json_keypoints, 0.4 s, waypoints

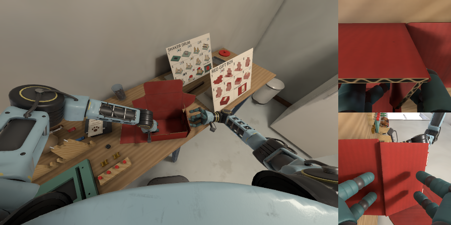R 436 -150 105, -3 100 9, 1 -9 100, 62, tips 19 -38 121, 19 40 125, -19 39 123, -19 -38 122. L 430 77 21, 25 1 -97, -2 100 1, 0, tips 18 5 129, 19 -9 128, -19 -6 128, -19 8 130. Base. Head -5 56. Camera 119 -8 652, 56 -5 -83, -9 -100 0
{"right": {"points": [439.5, -269.1, 94.7, 435.5, -146.1, 64.3, 436.2, -153.1, 145.7], "thumb": [18.7, -37.7, 121.3], "index": [18.6, 40.2, 124.8], "middle": [-18.6, 39.5, 123.5], "ring": [-18.6, -37.8, 122.2]}, "left": {"points": [399.9, 75.2, 136.8, 429.9, 86.5, 20.7, 430.2, 66.5, 20.6], "thumb": [18.2, 4.9, 128.7], "index": [18.6, -9.1, 128.4], "middle": [-18.6, -5.9, 128.3], "ring": [-18.6, 8.5, 129.9]}, "base": [0.0, 0.0, 0.000], "head": [-0.087, 0.978]}

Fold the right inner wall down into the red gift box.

{"right": {"points": [440.9, -249.4, 108.8, 437.0, -136.2, 55.9, 437.3, -125.6, 125.6], "thumb": [18.7, -36.2, 118.7], "index": [18.6, 37.1, 118.6], "middle": [-18.6, 37.0, 119.0], "ring": [-18.6, -36.4, 118.9]}, "left": {"points": [401.0, 76.5, 125.4, 431.6, 87.7, 9.5, 432.0, 67.7, 9.4], "thumb": [18.9, -3.1, 126.0], "index": [18.6, 2.6, 123.3], "middle": [-18.6, 3.9, 123.7], "ring": [-18.6, -4.2, 124.2]}, "base": [-0.2, 0.0, 0.000]}
